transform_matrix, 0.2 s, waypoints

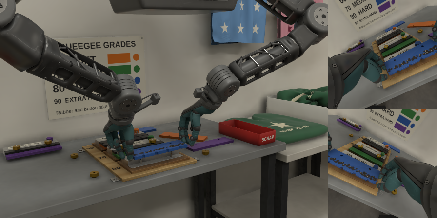R 25 -69 917, 2 17 -99, 100 -8 0, 13, tips 15 33 124, 24 61 125, 7 61 125, -10 40 66. L 40 141 916, -1 -17 -99, -100 7 0, 13, tips 15 -33 124, 23 -61 126, 6 -61 126, -10 -40 66. Base. Camera -773 578 1236, 80 -56 -21, -58 -82 -3
right matrix: 0.078 0.997 0.015 0.025 0.983 -0.080 0.165 -0.069 0.166 0.002 -0.986 0.917; gripper: 0.013; thumb: 0.015 0.033 0.124; index: 0.024 0.061 0.125; middle: 0.007 0.061 0.125; ring: -0.010 0.040 0.066
left matrix: -0.067 -0.998 -0.009 0.040 -0.984 0.067 -0.167 0.141 0.167 -0.003 -0.986 0.916; gripper: 0.013; thumb: 0.015 -0.033 0.124; index: 0.023 -0.061 0.126; middle: 0.006 -0.061 0.126; ring: -0.010 -0.040 0.066
base: 0.000 0.000 0.000

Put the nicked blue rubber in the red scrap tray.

right matrix: 0.075 0.997 0.015 0.041 0.982 -0.076 0.171 -0.047 0.172 0.002 -0.985 0.918; gripper: 0.014; thumb: 0.015 0.033 0.125; index: 0.025 0.062 0.126; ring: -0.010 0.040 0.067
left matrix: -0.069 -0.998 -0.009 0.054 -0.983 0.070 -0.172 0.158 0.172 -0.003 -0.985 0.917; index: 0.025 -0.063 0.126; middle: 0.006 -0.060 0.125; ring: -0.010 -0.040 0.065
